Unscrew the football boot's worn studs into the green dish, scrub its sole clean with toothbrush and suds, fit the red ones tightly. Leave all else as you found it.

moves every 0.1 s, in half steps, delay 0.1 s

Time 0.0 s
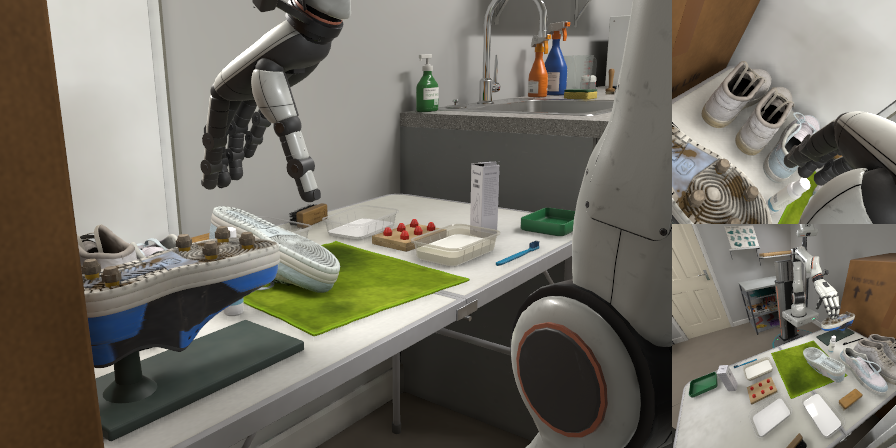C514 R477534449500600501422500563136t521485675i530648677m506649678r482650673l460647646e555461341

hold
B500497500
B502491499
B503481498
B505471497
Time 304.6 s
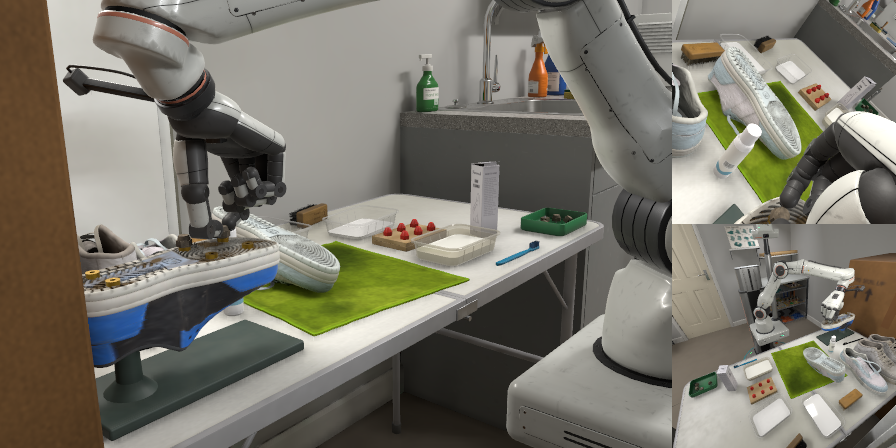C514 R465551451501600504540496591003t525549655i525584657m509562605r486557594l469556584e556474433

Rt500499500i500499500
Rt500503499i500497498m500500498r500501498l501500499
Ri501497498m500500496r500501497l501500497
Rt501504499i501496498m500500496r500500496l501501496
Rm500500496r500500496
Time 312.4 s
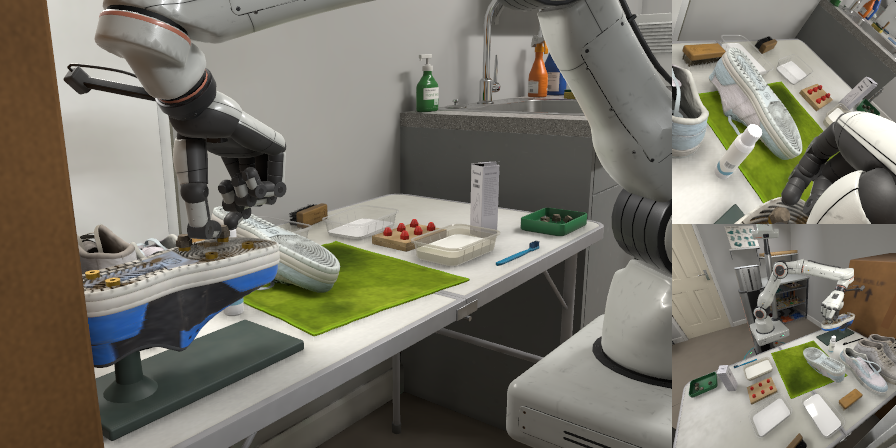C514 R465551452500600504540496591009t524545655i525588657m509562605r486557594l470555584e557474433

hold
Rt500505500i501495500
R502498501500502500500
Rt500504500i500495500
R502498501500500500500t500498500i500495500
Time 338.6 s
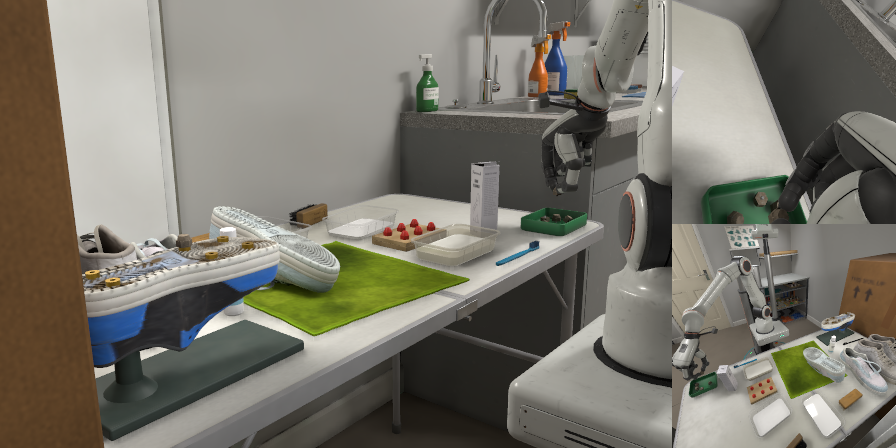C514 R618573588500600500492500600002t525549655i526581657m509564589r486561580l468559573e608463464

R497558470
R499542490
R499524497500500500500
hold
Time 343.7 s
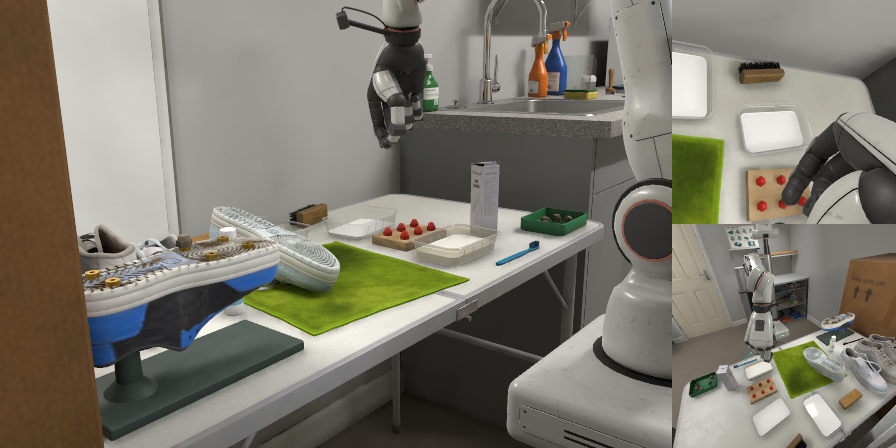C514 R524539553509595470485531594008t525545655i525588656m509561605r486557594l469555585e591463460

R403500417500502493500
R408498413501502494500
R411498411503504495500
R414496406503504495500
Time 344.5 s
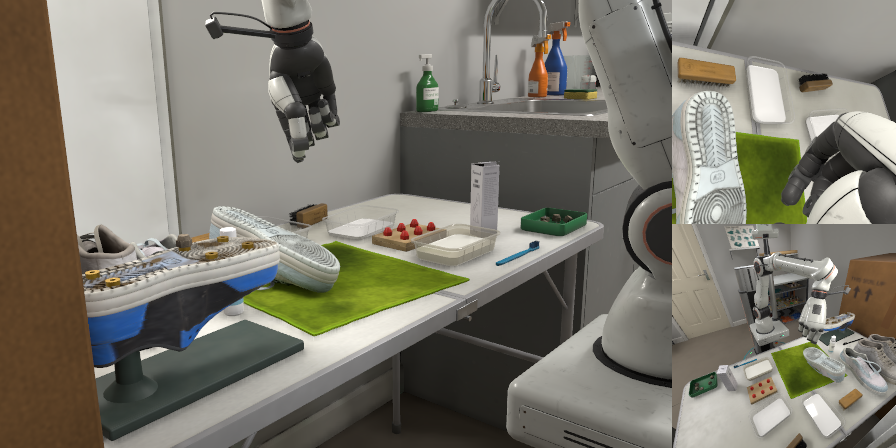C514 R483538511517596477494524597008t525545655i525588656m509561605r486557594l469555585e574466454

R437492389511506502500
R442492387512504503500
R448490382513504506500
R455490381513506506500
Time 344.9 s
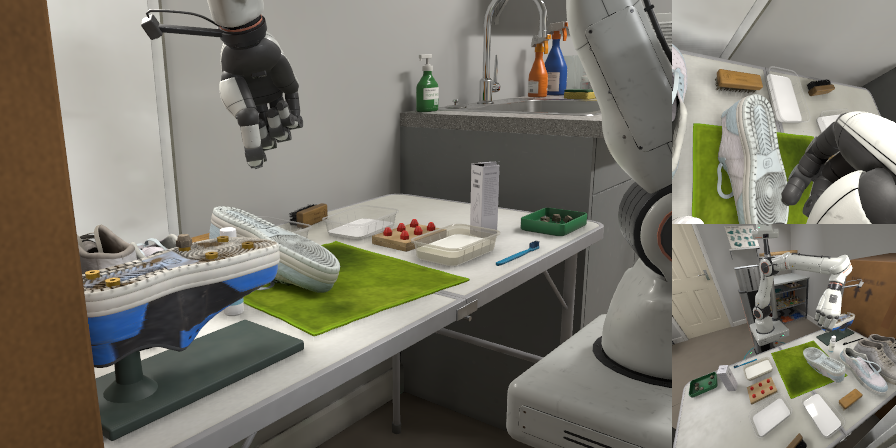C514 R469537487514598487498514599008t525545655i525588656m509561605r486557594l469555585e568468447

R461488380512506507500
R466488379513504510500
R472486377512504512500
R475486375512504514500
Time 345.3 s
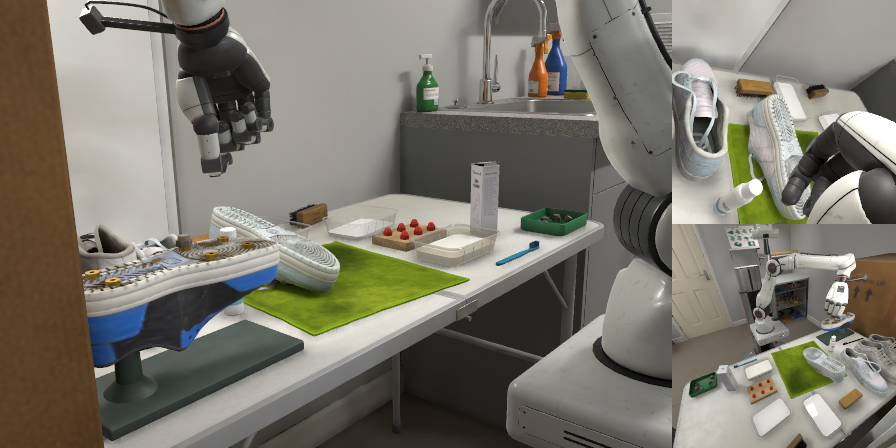C514 R461535464508600497501503600008t525545655i525588656m509561605r486557594l469555585e564469440

R479500391511504513500
R487522422506504509500
R494538456502502504500
R500544484
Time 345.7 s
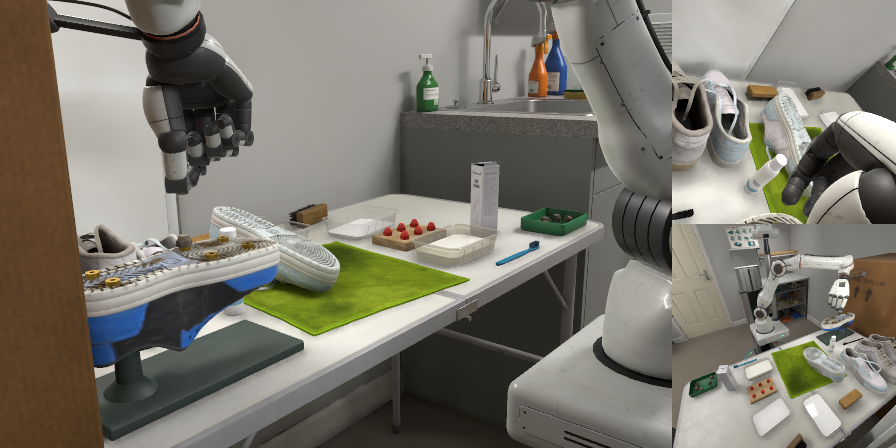C514 R456537444500600505504495600008t525545655i525588656m509561605r486557594l469555585e561472432

R502532501
R502514504
hold
hold
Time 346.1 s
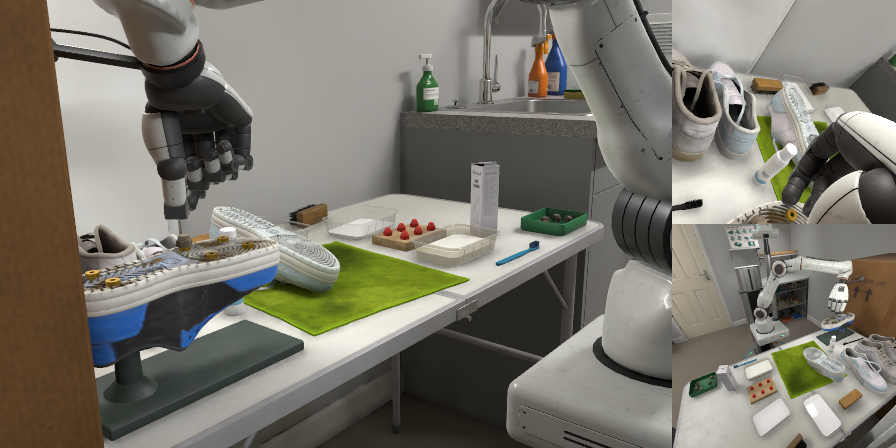C514 R456543443500600504504496600008t525545655i525588656m509561605r486557594l469555585e560472431

hold
hold
hold
R505498503
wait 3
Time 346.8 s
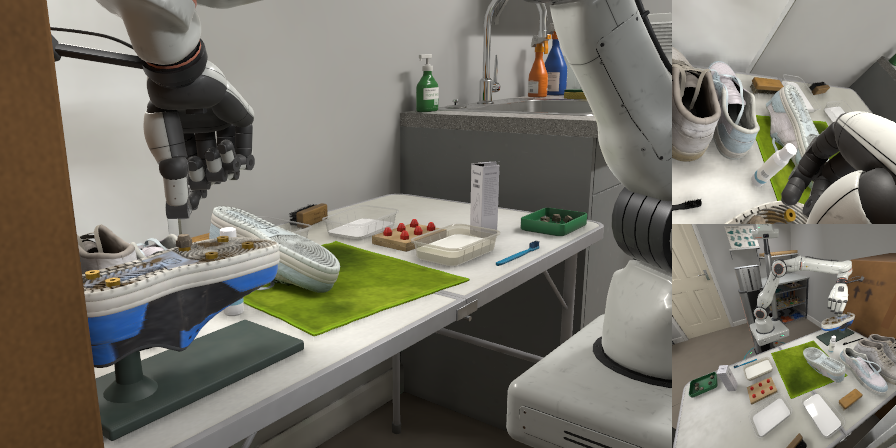C514 R456543443500600504504496600008t525545655i525588656m509561605r486557594l469555585e561472431

R495518501500492500500
R490538501500484500500
R495542501500486500500
R499532502
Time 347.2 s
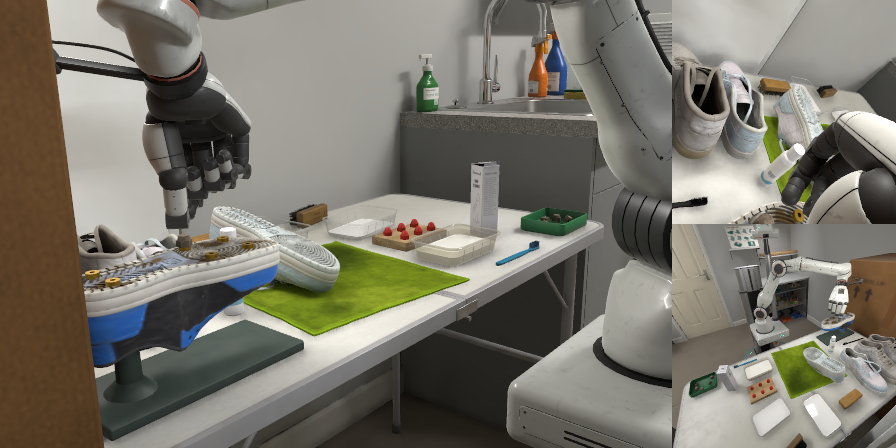C514 R455548443500600504497496600008t525545655i525588656m509561605r486557594l469555585e561472431

R502518501
hold
hold
hold
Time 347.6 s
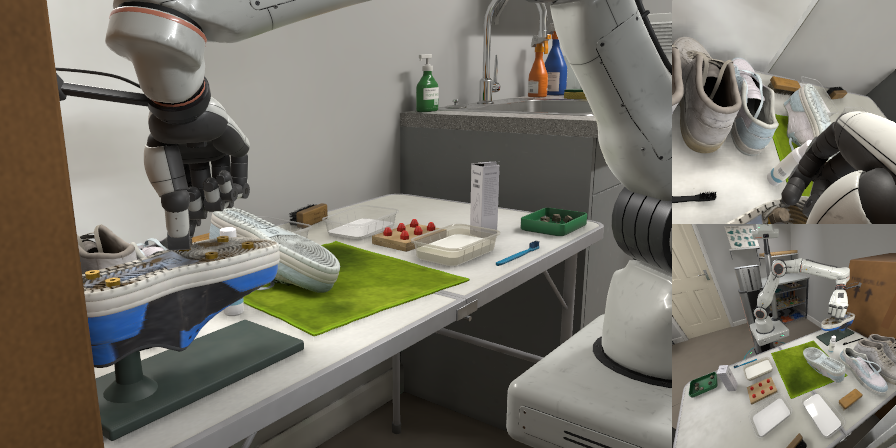C514 R455552443500600504496496600008t525545655i525588656m509561605r486557594l469555585e561472431

hold
Rt500505500i501495500
hold
Ri500495500
Rt500499500i500495500
Rt499498500i500495500
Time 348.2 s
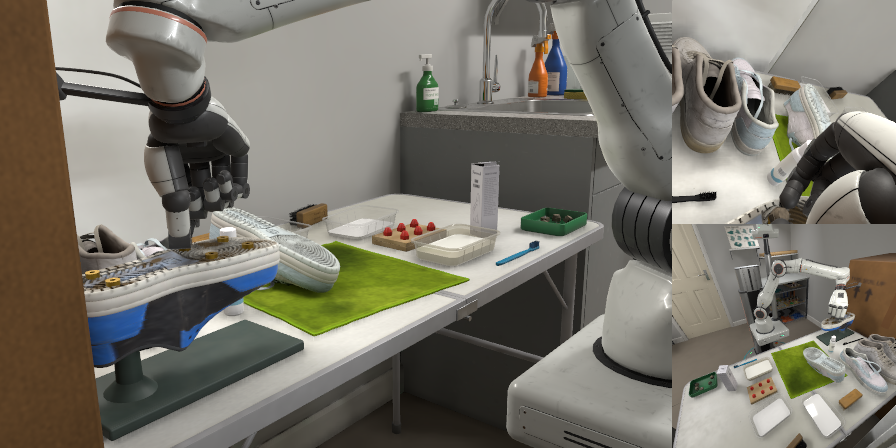C514 R455552443500600504496496600002t525549655i526583656m509561605r486557594l469555585e561472431

Rt500503498i501497498
Rm500500498r500500498l501501498
Rt501505499i501496498m500500497r500500497
Rm500500497r500501497l501501497
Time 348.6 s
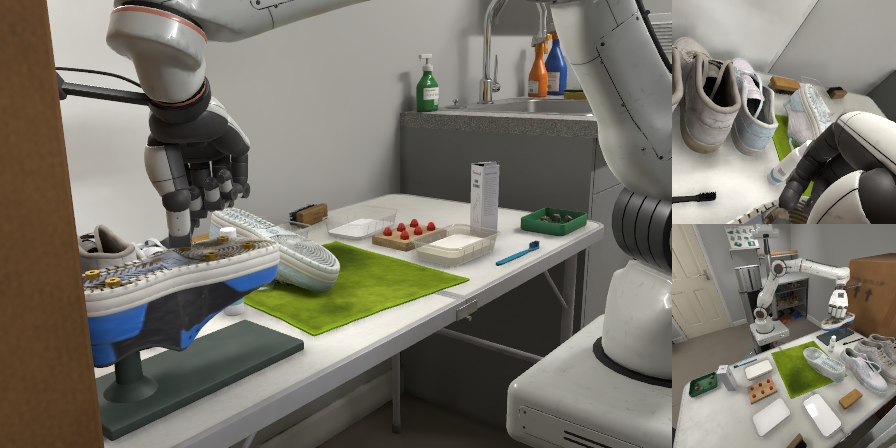C514 R455552443500600504496496600001t524549654i526582656m509561604r486557593l470556583e561472431

Rt501505499i501494498m500500497r500501497
Rt501505498m500501497r500501497l500500497
Rt501506498i501493497m500501497r500500497
R502500501500492500500t501507497i501492496
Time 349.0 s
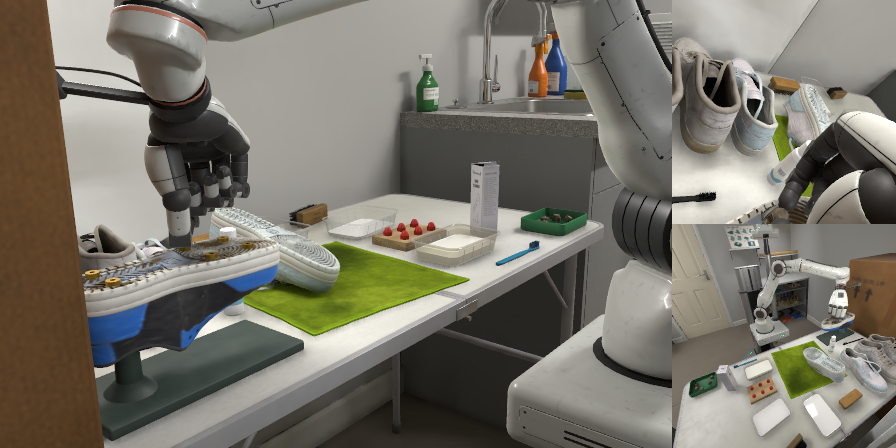C514 R455551443500600504495496600002t524549655i526582657m509562599r486558588l470556580e561472431

R502500501500478500500
R502500501500466500500t501508497i502491496
R502500501500462500500t500508496
R499500502499460502500t500509496i502490495m500500499
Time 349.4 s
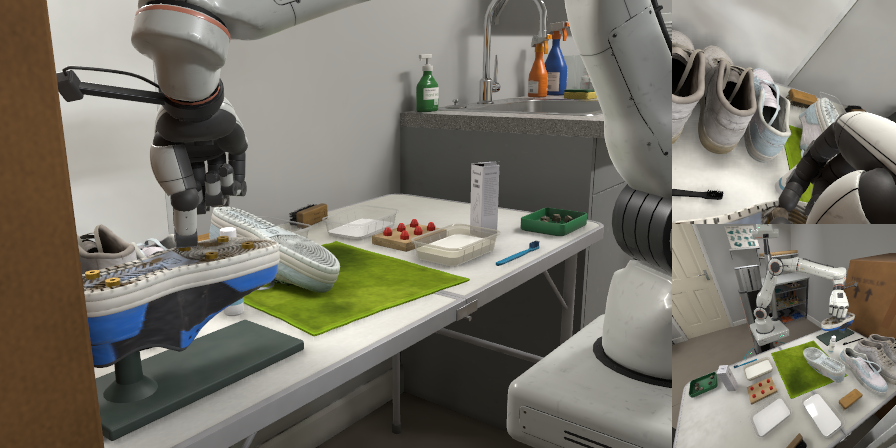C514 R455551443500600504477496597001t526550655i526581657m509563599r486558588l470556579e565469432

R499500502499458502500r500501499l500501499
R501500503499458502500t499510496i501489495m500500498r499501498
R501500503500458500500t499511495
R501500503500454500500t498512494i502488494l501500499
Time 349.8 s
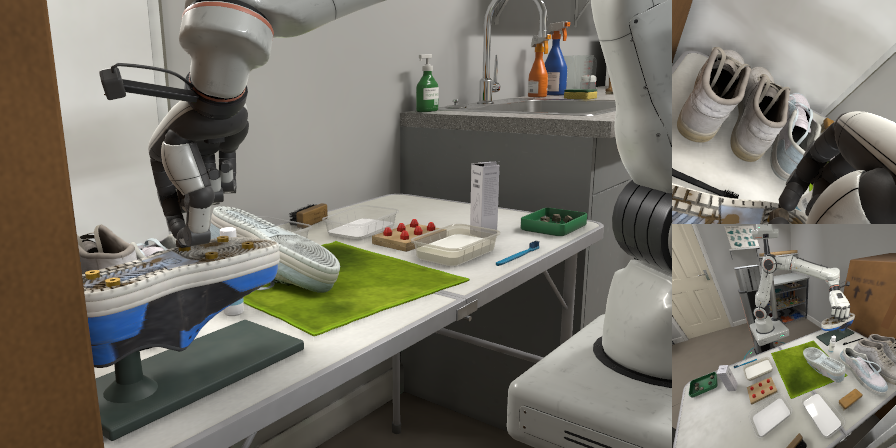C514 R454551443498600503448496585002t526549655i526581657m509563597r486558586l469557578e575465435

R501500503499448502500t499513494
R501500503499442502500
R502502501500434500500t500514493i503487493
R502502501500436500500
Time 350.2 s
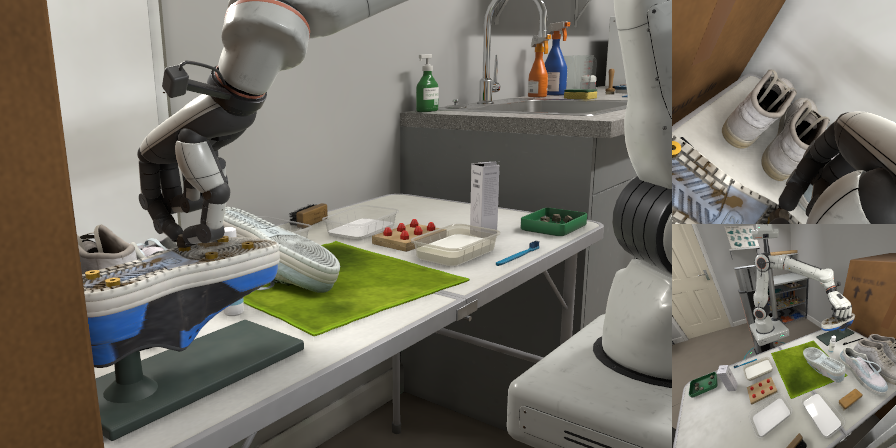C514 R454551444498600503418496557001t525549655i526581657m510563597r486558586l470557578e584463439

R502502501497446501500t500515493i503486493m500500499r500501499
R502500501497454501500
R502500501499464502500t501516492i502485492m500500498l500500499
R502500501499476502500
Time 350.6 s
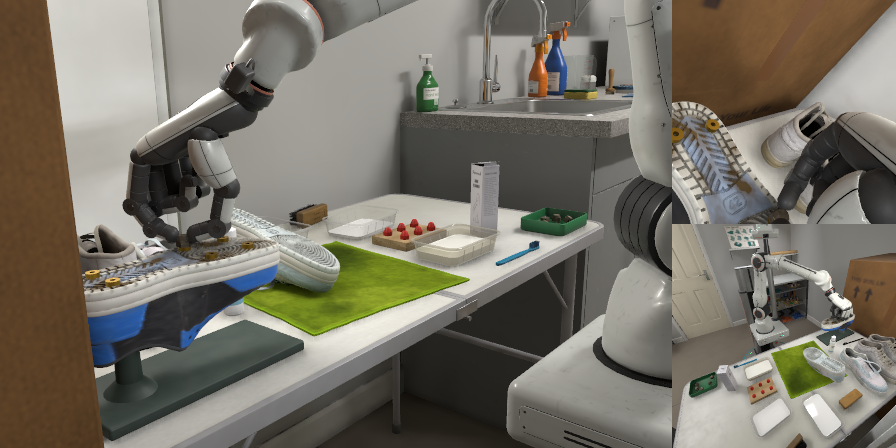C514 R453551444497600502402497521001t524549655i527581657m510563596r486559585l470557577e588462441

R503500502499488502500t502517491i502484491r500500499
hold
Rt502518490i502483490r500501498l501501499
hold
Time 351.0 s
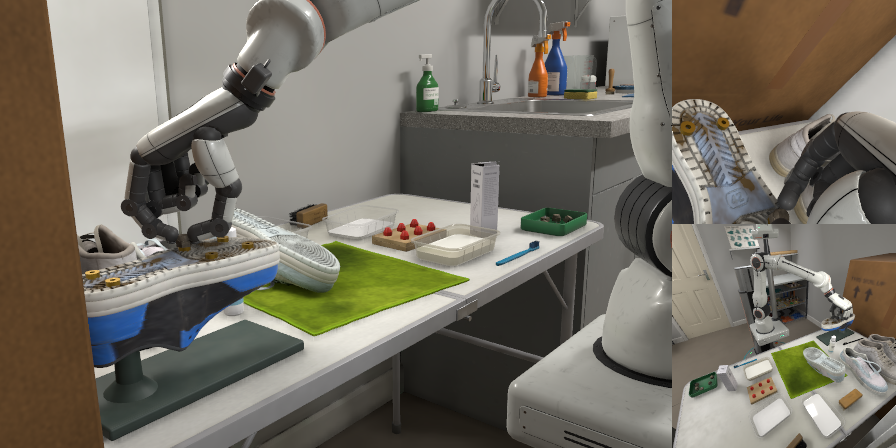C514 R453551444496600501401496512001t524549655i526581657m510563594r486559584l469558576e589461442

R502500501498494499500t502520490i503482490m500500498r500501498l501501499
R502500501498480499500t502519490m500501497r500501498l500500498
R502502501500468500500t501517491i503484491m500501497r500501497l500501498
R502502501500464500500t501515493i503486493m500501497l500501498
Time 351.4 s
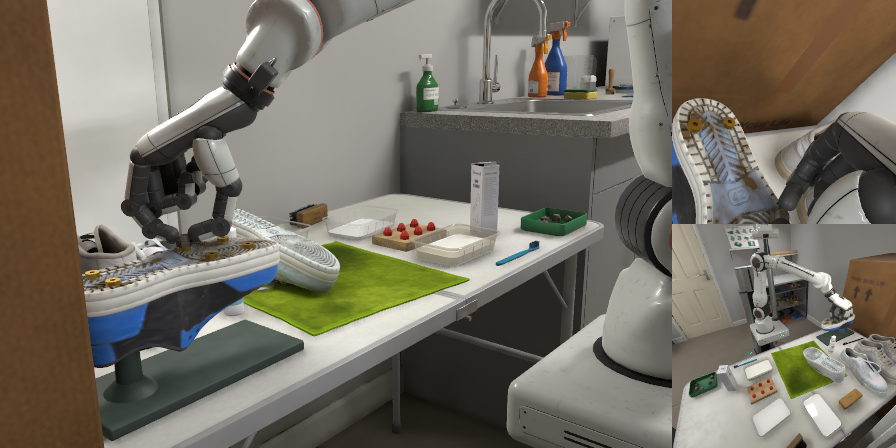C514 R453551444496600501400496503002t525549655i526581657m510563592r486560582l469558574e589461442

R502502501498460499500t500513493i502488493r499501498
R502502501498456499500t500512494i502489494
R500500500498452499500l501500499
R500500500498450499500t500511495i502490495
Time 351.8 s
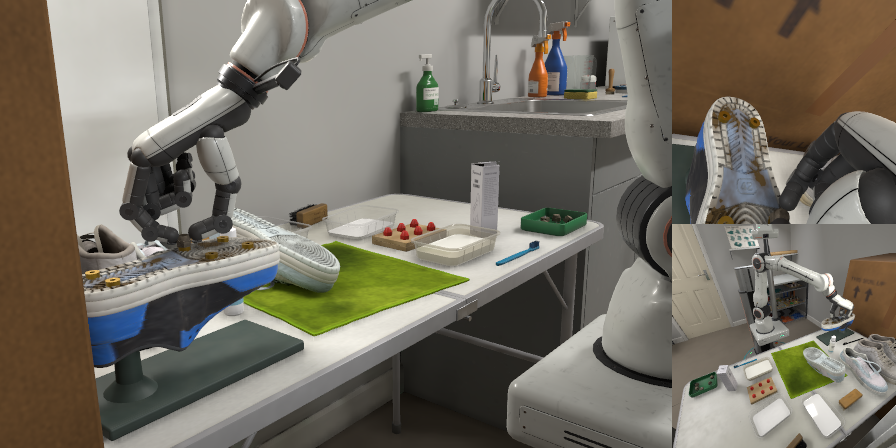C514 R453551444497600501404497472002t525549655i526581657m510564590r485561580l469559573e585462444

R500500500497444501500t500510495m500500499
R500500500497436501500
R501500498498430499500i502491496
R501500498498422499500
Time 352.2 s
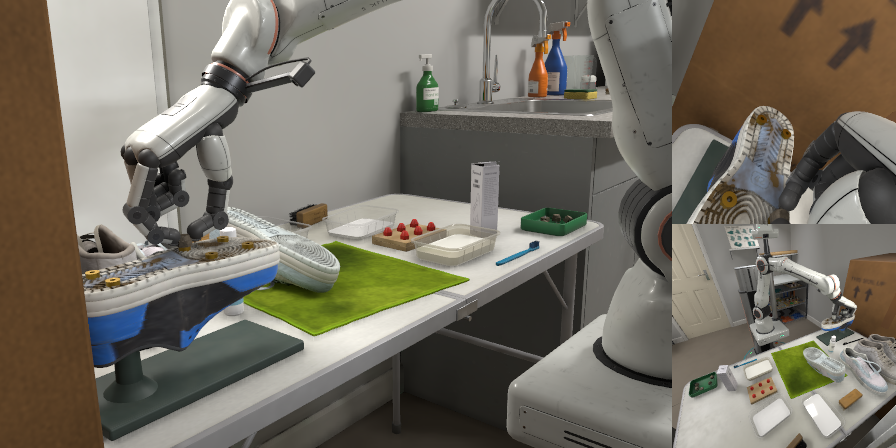C514 R453551443497600499426497433002t525549655i526581657m510564589r485561580l469559572e576465447

R501500498497418498500
R501500498498420496500
R501500498498436496500
R501500498498468496500
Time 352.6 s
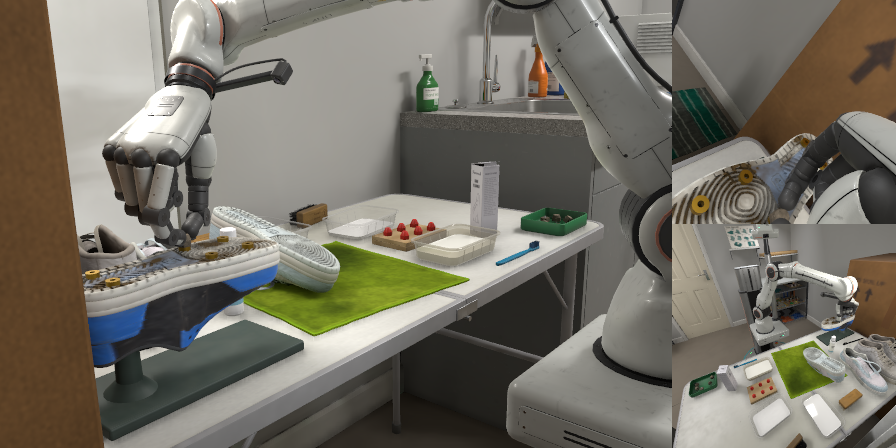C514 R453552443498600498475498403002t525549655i526581657m510564589r485561580l469559572e558473453

R501500498499490497500
hold
hold
Rt500506497i500495497
R502498501500506500500t500501500i500499500l500500501
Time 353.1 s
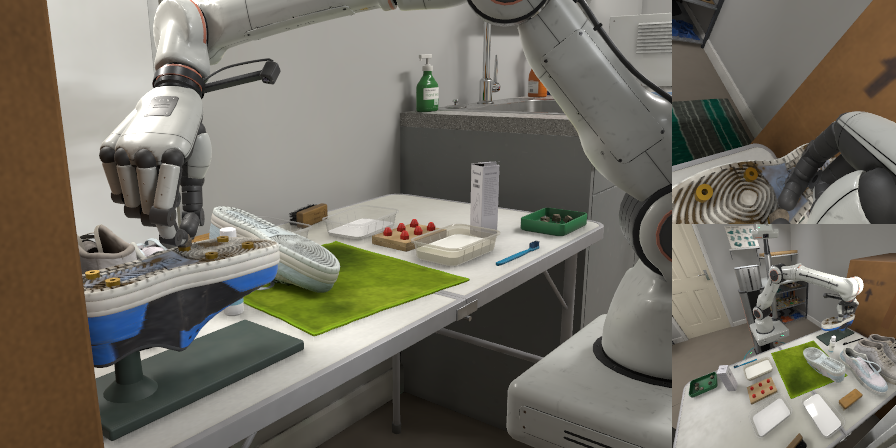C514 R453552443499600497484497401002t525549655i526581657m510564589r485561580l469559572e553477454

R502492501500530500500t500499500i500501500l500500501
R503488502500556500500t500498500i500502500l501500500
R503488502500572500500t500497500i500503500l501500499
R503492502499580502500t500496500i499506500m500499505r500499502l500499502
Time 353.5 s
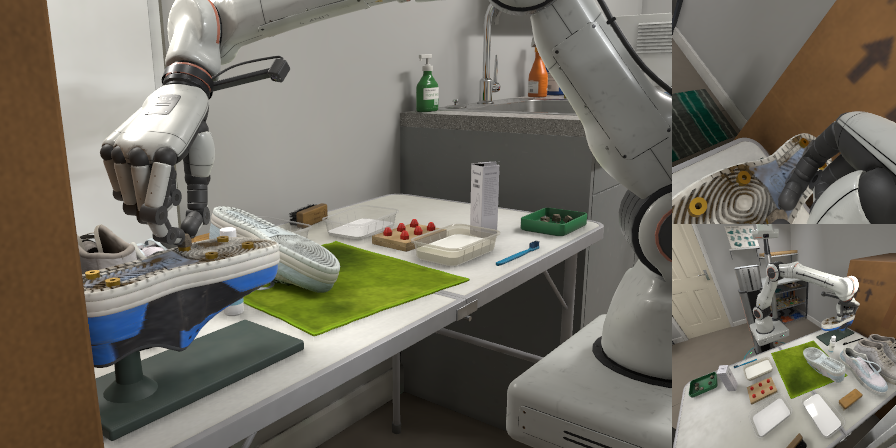C514 R453551443499600498463498407003t524548655i526582657m510564589r485561580l468559573e560473452

R504494500501580503500t500498500m500498510r501497508l501497507
R506496501502574504500m499497511r500498506l501498505
R506496501502566504500m499500509r501496506l502497505
R504496500502558504500m499501506r500497505l501498504
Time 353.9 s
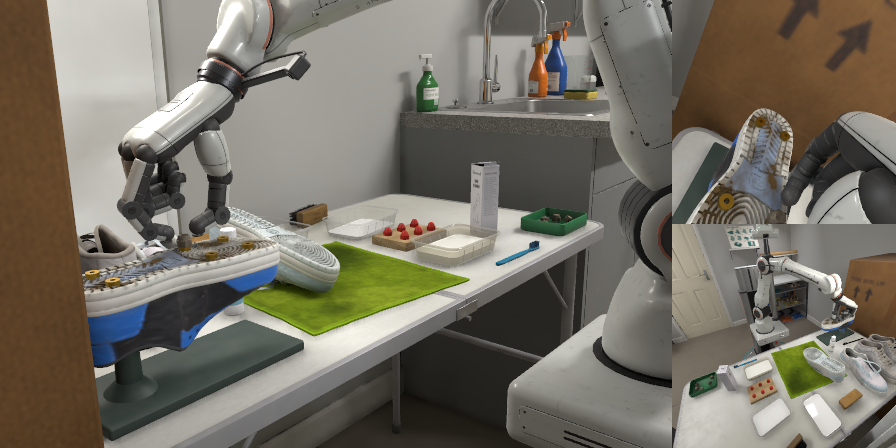C514 R453550443498600498418498443008t524545655i525588657m509561598r486558586l469557578e577465447

R503496499501552503500m500500503
R503496499502548501500m500500502r500500503l501500503
R504496500503544502500m500500502r500501502
R503496499503540502500r500501502l500501502
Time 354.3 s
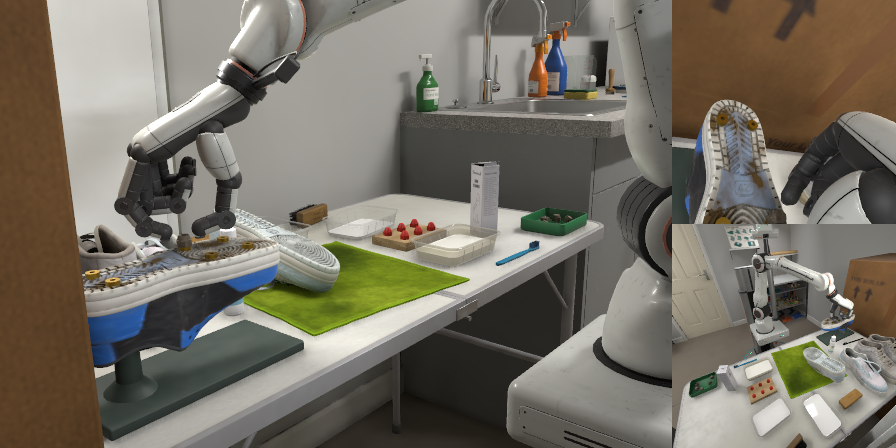C514 R453550444497600499401497484009t524545655i525588657m509561604r486556592l470555583e587462443

R503496499502538501500
R503496499502538501500r500501501
R504496498502540501500
R504496498503544499500
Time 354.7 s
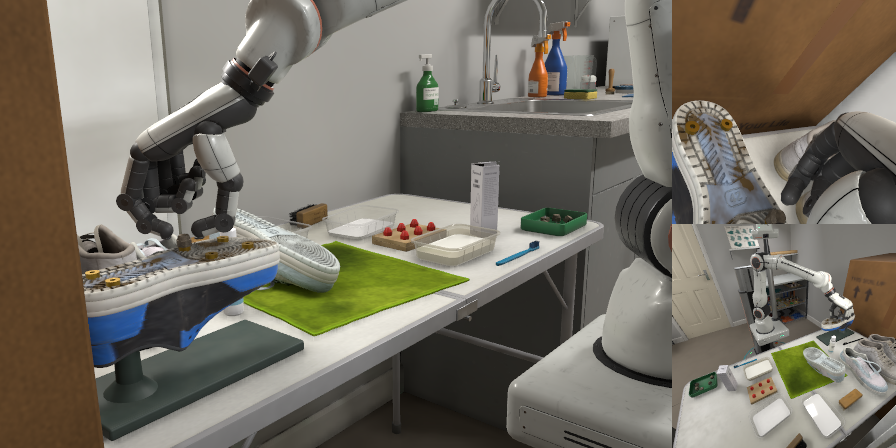C514 R453550444496600500401496509009t524545655i525588657m509561605r486557593l470555584e589461442

R503498499503548499500
R502498501502554501500
R504498500502568501500
R503496499503580499500
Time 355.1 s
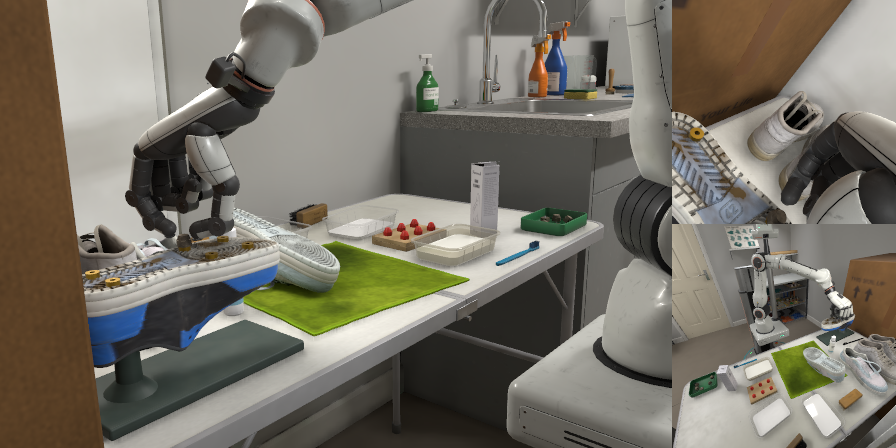C514 R454550444496600501410496544009t524545655i525588657m509561605r486557594l470556584e588462440

R501496498503586499500
R503498499503586499500
R504500498502586497500
R502500497502588497500
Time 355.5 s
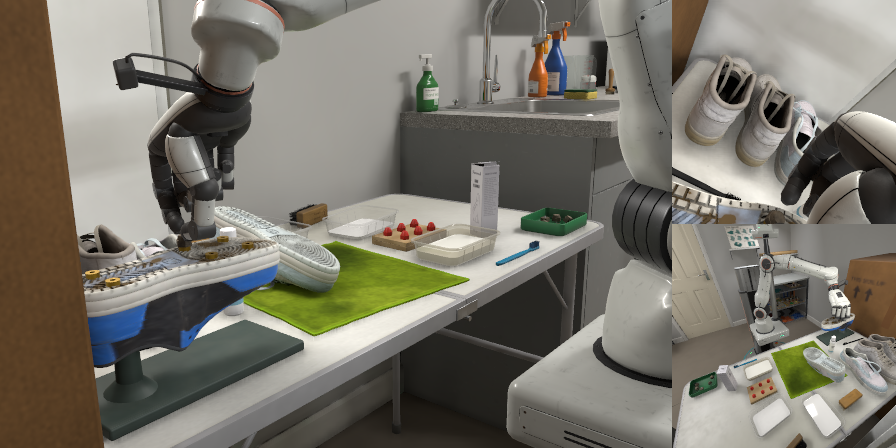C514 R454550444497600503460496592009t524545655i525588657m509561605r486557594l470556584e571467434

R502502497502586497500
R502506497501586498500
R502510497501580498500
R502510497499570497500
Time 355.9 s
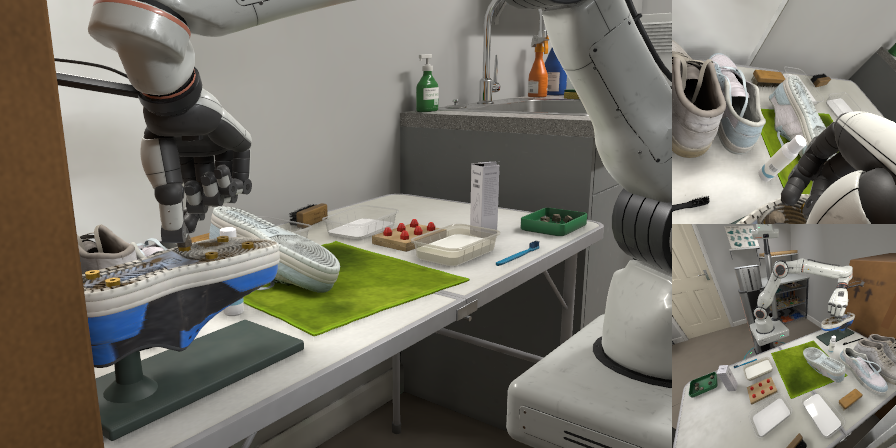C514 R455550443499600504523496597009t524545655i525588657m509561605r486557594l470556584e551479429

R502506497499548497500
R501502498499522497500
hold
hold
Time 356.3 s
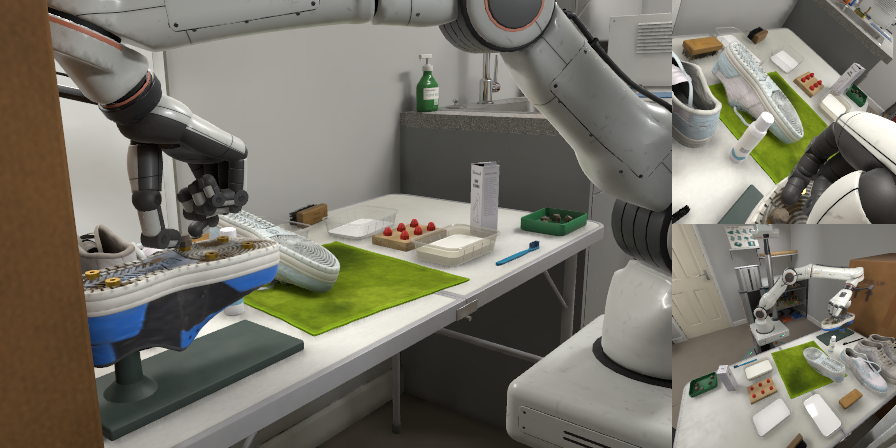C514 R454551443501600504550496587009t524545655i525588657m509561605r486557594l470556584e543485429

Rt500501500i500499500
Rt500505500i500495500
hold
Rt500504500i500494500
Rt500498500i501494500
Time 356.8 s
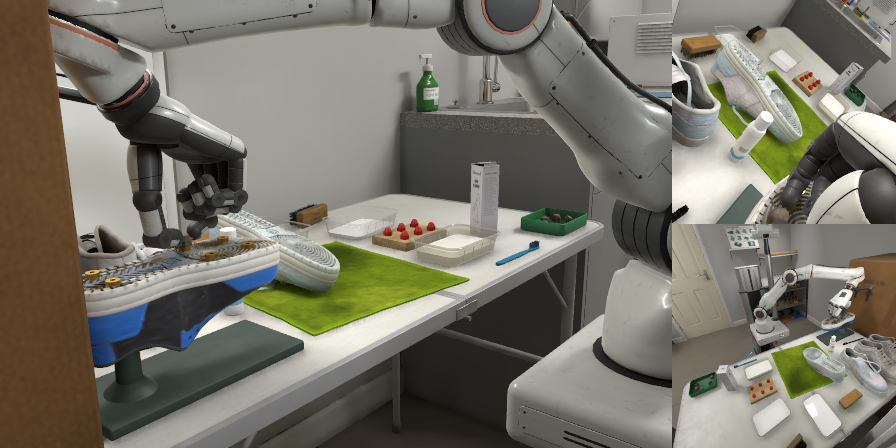C514 R455551443502600504550496587003t524549655i525584657m509561605r486557594l470556584e543486429

Ri501494499
Rt500502498i500497498
Rt500504498i500497497m500500497r500500497l501500498
Rt501505499i501496498m500500496r500500496l501500496
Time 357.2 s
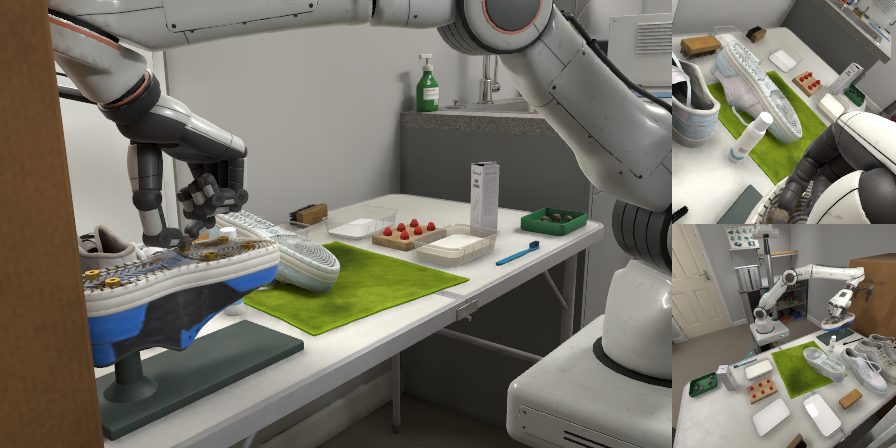C514 R455551443502600504550496587002t524548654i526581657m509561605r486557594l470556584e543486429

Rm500500495r500500496
Rt501505499i501495498m500500495r500500496l500501497
R503500502500484500500i501494497m500500496r500501496l500501497
R503500502500458500500t501506498i501493497m500500496l500501497
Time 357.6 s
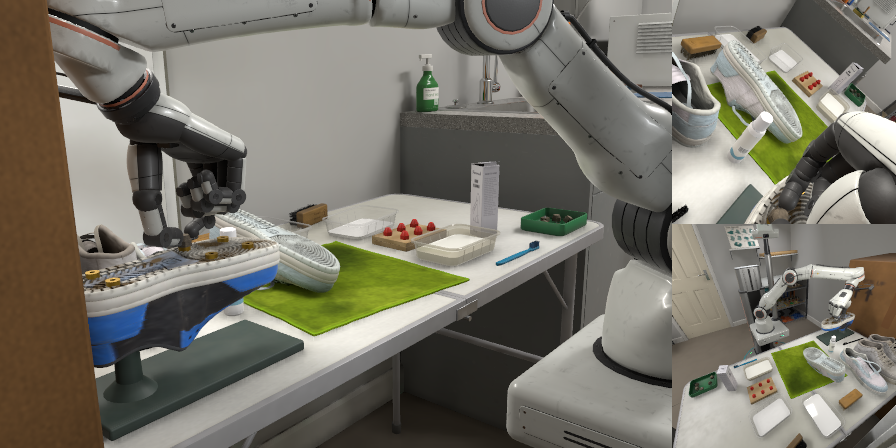C514 R455551443502600504550496587002t525549655i526582657m509562600r486557589l470556580e543486429

R502500504500438500500t500507497m500501496r499501497l500501497
R502500504499426502500i501492496r499501497l500501497
R502500504499420502500t499508497m500501497r499501497
R502500504499416502500
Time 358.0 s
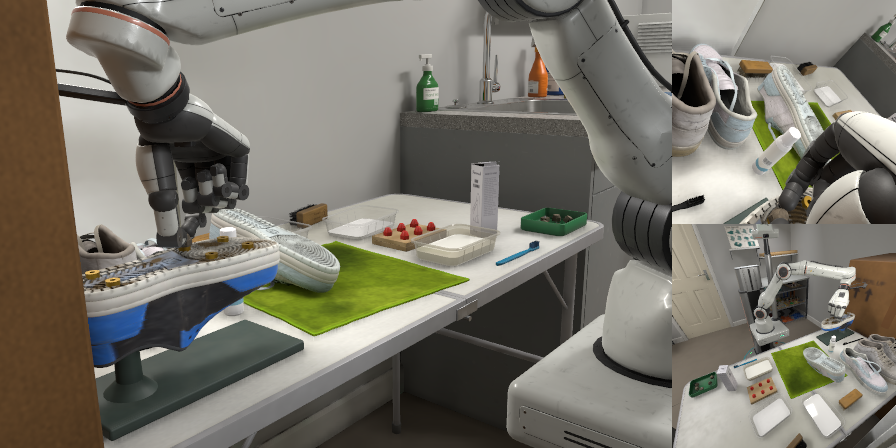C514 R455551443501600504510496599002t525549655i526581657m509562594r486558584l469558576e556475430

R501500503500412500500t500509496i502491495m500501497r500502498l500501498
R501500503499412502500
R501500503499412502500m500501497r500502497l500501498
R502500501499418502500
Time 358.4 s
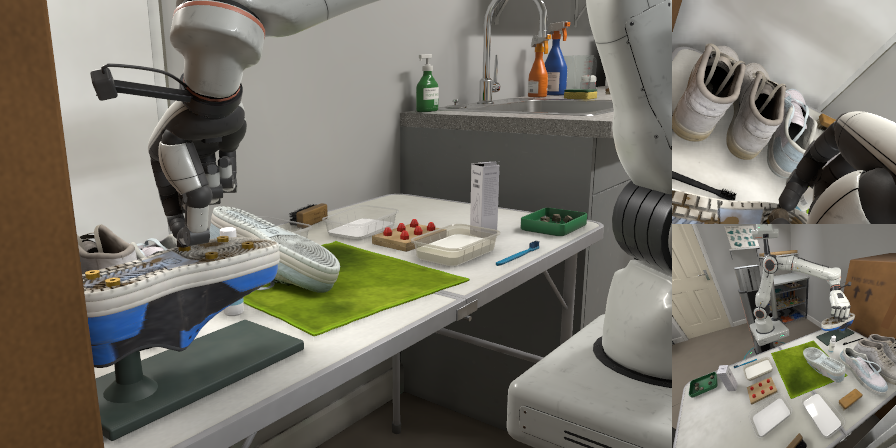C514 R454551444499600503447497585002t525549655i526581657m509564591r486560582l469559574e575465436

R502500501499422502500
R502500501498432503500
R502500501498442503500
R502500501499450502500
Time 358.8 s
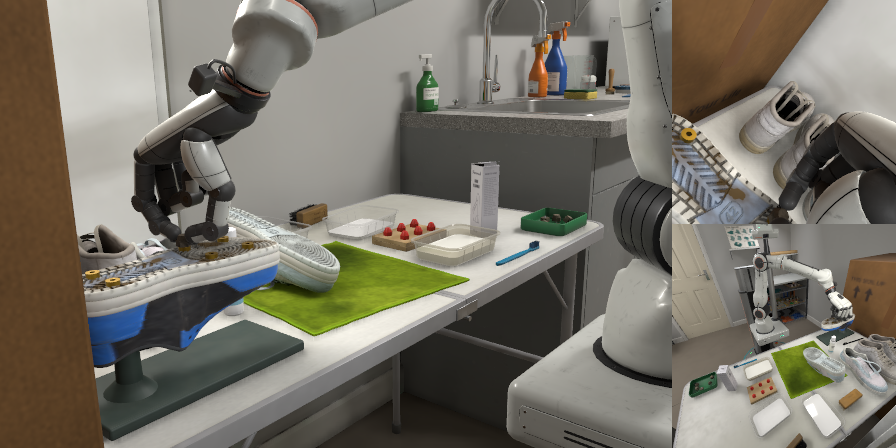C514 R454551444497600502407497537002t526549655i526582657m509564589r486561580l469559573e588462441

R503500499499454502500
R503500499499460502500
R503500499497462501500
R503500499497462501500
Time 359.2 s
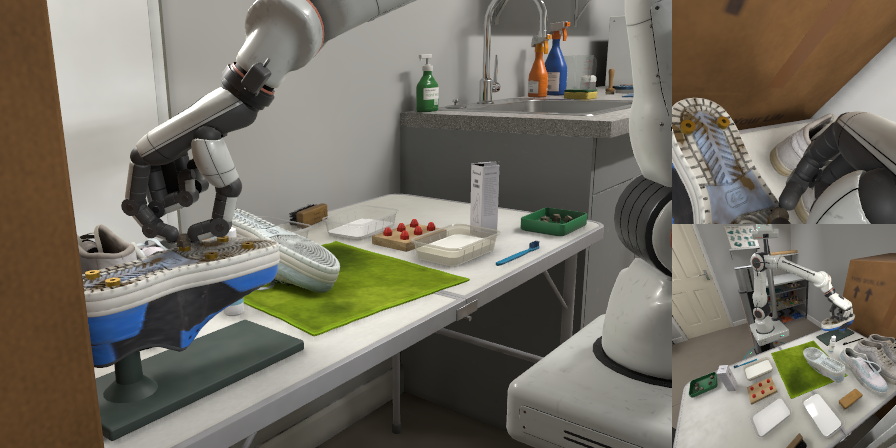C514 R453551444497600502400496508002t525549655i526582657m509564589r486561580l469559573e589461442

R503500499498460499500
R503500499498458499500
R501500498497456501500
R501500498497452501500
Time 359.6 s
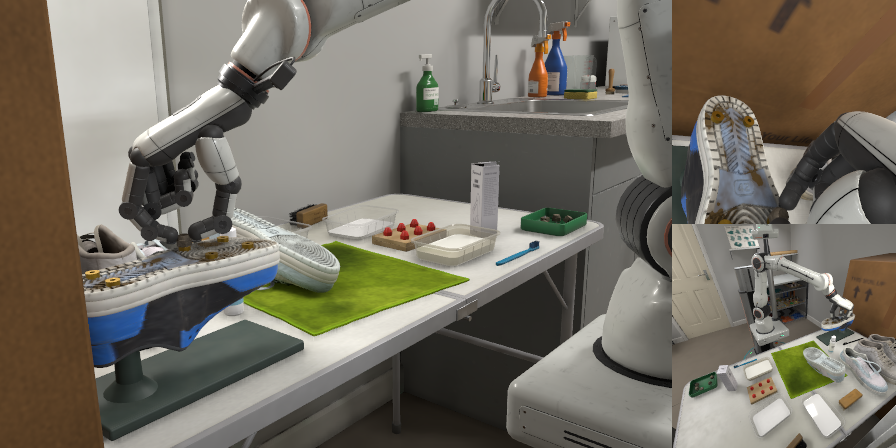C514 R453551444497600501402497478002t525549655i526582657m509564589r486561580l469559573e586462444

R501500498498446499500
R502500497498438499500
R502500497498430499500
R502500497497424498500
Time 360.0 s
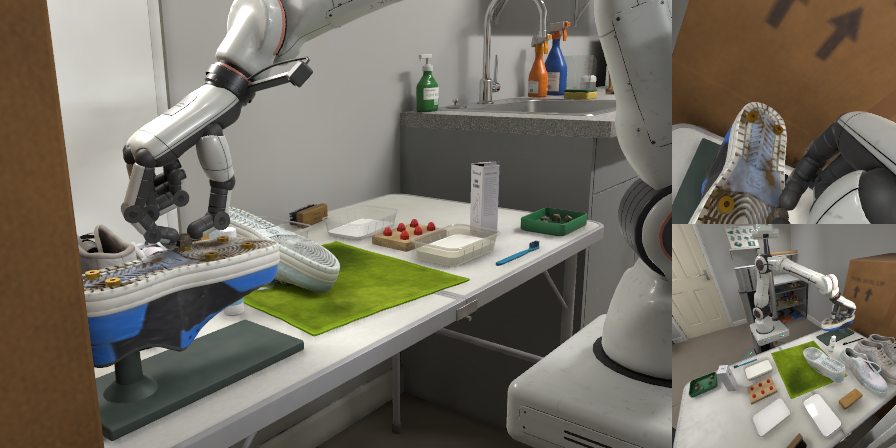C514 R453551444497600500423498436002t525549655i526582657m509564589r486561580l469559573e573466448

R502500497497418498500
R504500498497416498500
R504500498499414497500
R504500498499422497500
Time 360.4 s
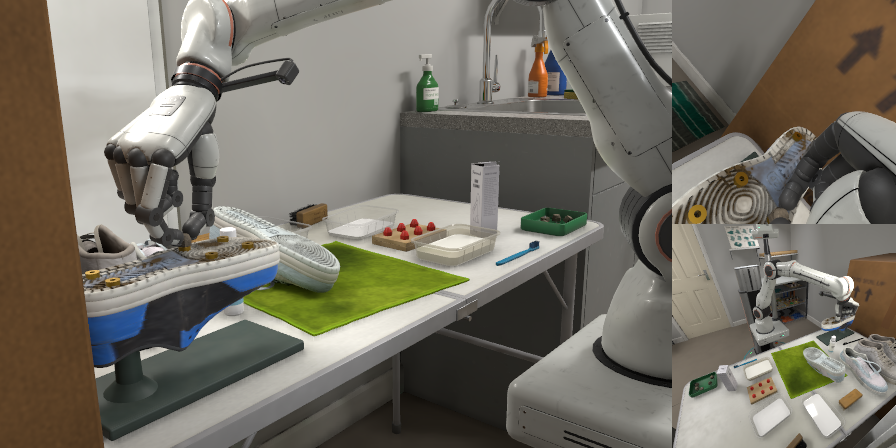C514 R452551443497600498467497406002t525549655i526582657m509564589r486561580l469559573e559473453

R504500498498432496500
R504500498499456495500t499509496i502490495
R504500498500482496500
hold
